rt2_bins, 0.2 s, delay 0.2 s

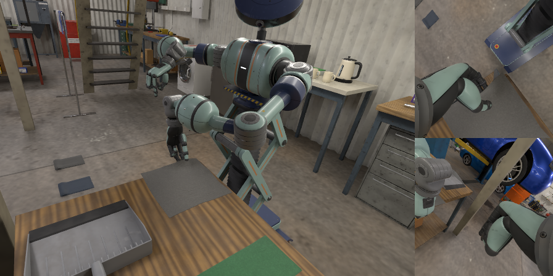R 449 -173 1056, 17 4 -99, 95 25 17, 0, tips 21 44 80, 18 48 125, 6 44 74, -10 40 66. L 455 100 879, 3 74 -67, 1 67 74, 26, tips 15 -26 125, 24 -67 126, 6 -67 125, -10 -40 67. Camera 849 758 1379, -53 -71 -46, -82 56 9

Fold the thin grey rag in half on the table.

0 128 128 128 128 128 128 255 128 128 128 128 128 128 128 128 128 128 128 128 128 128 128 128 128 128 217 128 124 128 128 131 128 128 131 128 128 128 128
